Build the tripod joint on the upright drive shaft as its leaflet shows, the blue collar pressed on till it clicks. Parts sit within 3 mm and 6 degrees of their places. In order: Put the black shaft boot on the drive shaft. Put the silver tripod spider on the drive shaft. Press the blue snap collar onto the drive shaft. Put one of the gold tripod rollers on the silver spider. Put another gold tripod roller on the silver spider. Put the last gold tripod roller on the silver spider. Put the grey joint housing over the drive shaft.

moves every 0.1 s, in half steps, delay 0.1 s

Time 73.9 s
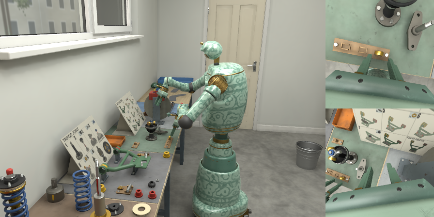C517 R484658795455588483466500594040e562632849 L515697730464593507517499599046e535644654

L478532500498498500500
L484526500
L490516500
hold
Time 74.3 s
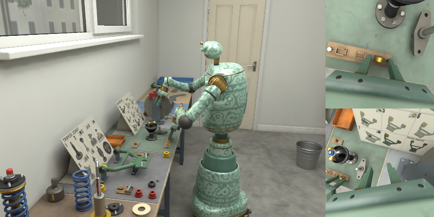C517 R484658796455588483466500594040e562632849 L511704730464593506516500599046e535645655

hold
hold
L500498500500500500470
hold
hold
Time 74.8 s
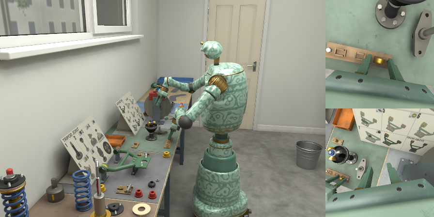C517 R484658795455588483466500594040e562632849 L511704730464593506516500599041e535645655

hold
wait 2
L502476500500502500500
L500450500500508500500
L492426500500516502500
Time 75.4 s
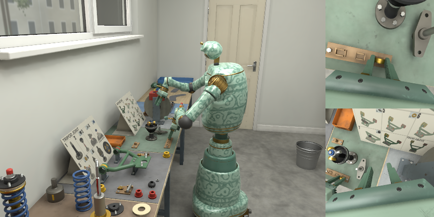C517 R484658795455588483466500594040e562632849 L511702730464593506516500599029e535645655

L484416500500524502500
L470422499500530502500
L460440499502536502500
L456454501502538502500
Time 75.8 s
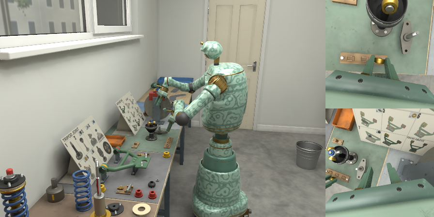C517 R484658796455588483466500594040e562632849 L506685730465593513535500594029e528635650

L456458501502540502500
L456460499502540502500
L456460499502540502500
L454460499502540502500
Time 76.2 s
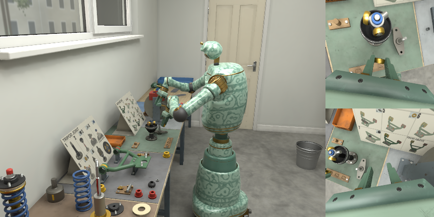C517 R484658796455588483466500594040e562632849 L497677730469592524560499580029e525627646

L454460499502540502500
L458460499502538502500
L458460499502538502500
L456460499502540502500
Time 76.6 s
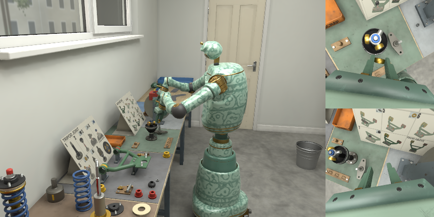C517 R484658795455588483466500594040e562632849 L489670730475592532578499563029e523622644

L458464499502538504500
L466482499502530504500
L476502500500522502500
L488516500500512500500
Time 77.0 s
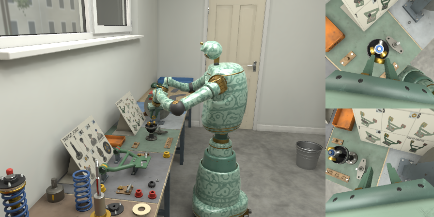C517 R484658795455588483466500594040e562632849 L480663730483591538591500541029e521618644

L498516500
L500508498500502502500
L502502498
L502500500500500500500
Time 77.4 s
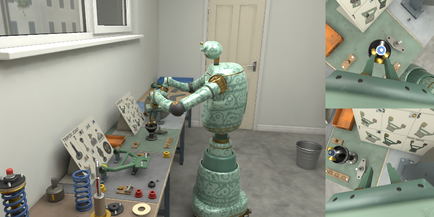C517 R484658795455588483466500594040e562632849 L478666730485591539594500535029e521620645

hold
hold
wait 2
L494500516
L487502536
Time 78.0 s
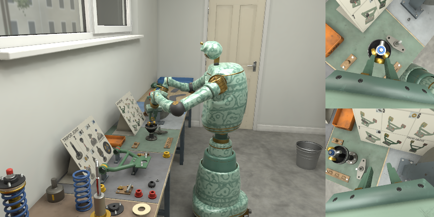C517 R484658795455588483466500594040e562632849 L478666730485591539594500535029e521620645

L481504558
L477506572500502500500
L477514568
L483524554
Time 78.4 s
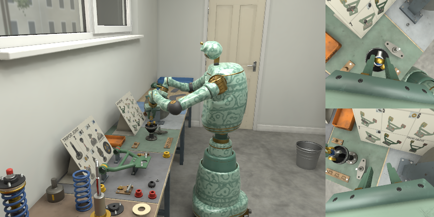C517 R484658796455588483466500594040e562632849 L475667740486591539594499535029e518621656

L489534532
L498540512500500502500
L500532502
L500516498
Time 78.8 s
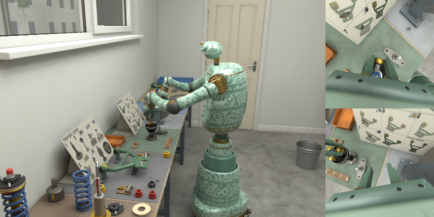C517 R484658796455588483466500594040e562632849 L472674748486591539594500534029e517624665

L502506500
hold
hold
hold
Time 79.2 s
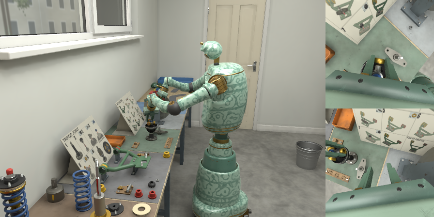C517 R484658796455588483466500594040e562632849 L472676748486591539594500534029e518625665

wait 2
L500498498
L500498496
L502498492
L504498490
L504498488
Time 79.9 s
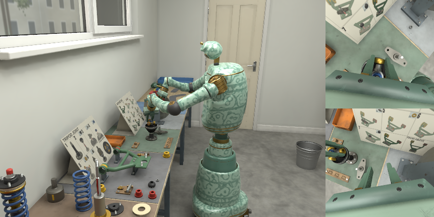C517 R484658796455588483466500594040e562632849 L472676747486591539594500534029e518625664

L504498488
L504500490
L506500490
L506498490
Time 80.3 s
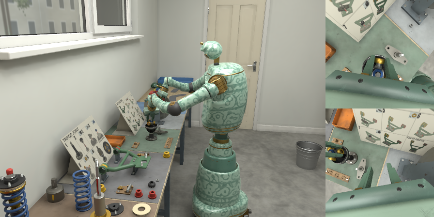C517 R484658796455588483466500594040e562632849 L473676745486591539594500534029e518625661

L504498490
L504500490
L504500492
L504500490
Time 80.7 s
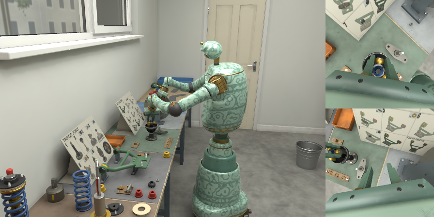C517 R484658796455588483466500594040e562632849 L474676743485591540594500534029e519625660

hold
L504500490
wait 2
L502498498500500500500
hold
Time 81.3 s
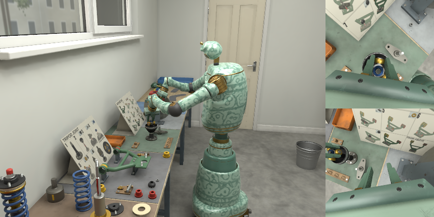C517 R484658796455588483466501594040e562632849 L474676743485590540594500534029e519625659

hold
hold
hold
L502498496500500500517
hold
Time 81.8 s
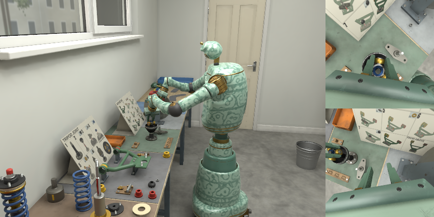C517 R484658796455588483466500594040e562632849 L474676743485590541594500535030e519626659

hold
hold
L500488500
L500464500
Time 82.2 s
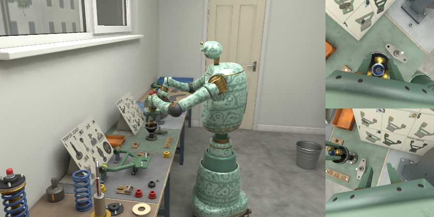C517 R484658795455588483466500594040e562632849 L474675743485590541594500535046e519625659

L502448484500496500500
L505446456500488502500
L508460424500478502500
L508476400500470500500
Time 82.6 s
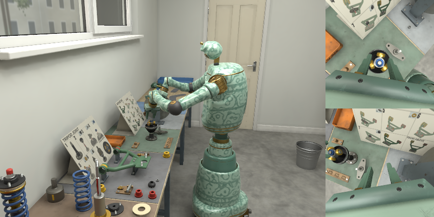C517 R484658796455588483466500594040e562632849 L474665735481590539591501542046e520620650

L508486388500466500503
L508490382500466502500
L510492382500466502500
L510492380500464500500
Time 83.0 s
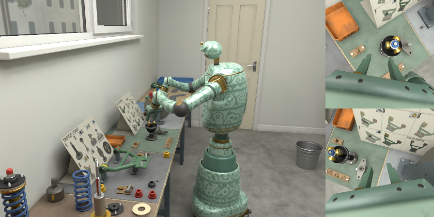C517 R484658796455588483466500594040e562632849 L476663714472590534580502561049e526618635

L508492382500464500500
L508492382500466502500
L510492382500466502500
L512492382500466502500
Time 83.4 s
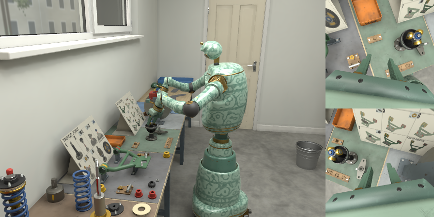C517 R484658795455588483466500594040e562632849 L478661689463589527562502579049e539612618

L510492380500466502500
L510490380500464502500
L510490382500464500503
L510490382500466500500
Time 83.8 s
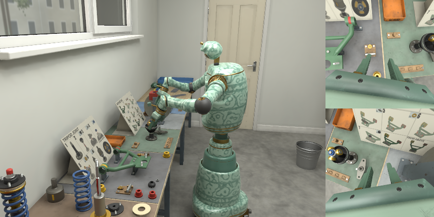C517 R484658795455588483466500594040e562632849 L481659661456588515537503593051e558601605

L510490380500466502500
L512490382500466502500
L512492382500466502500
L512492382500466502500
